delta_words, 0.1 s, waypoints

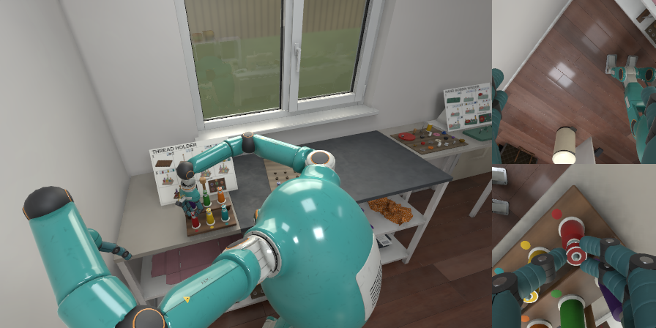R -280 783 799, -6 100 3, -91 -6 42, 11, tips 0 -15 145, 12 13 147, -12 13 147. L -384 535 340, 0 100 0, 60 0 80, 126, tips 0 75 145, 12 -74 147, -12 -74 147. Base. Camera 892, -3 56 83, 100 6 0

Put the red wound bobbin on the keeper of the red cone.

R right 1 up 20 away 1 open 16t500491500i500510500m500510500 L up 1 tipaway 0 B500500500
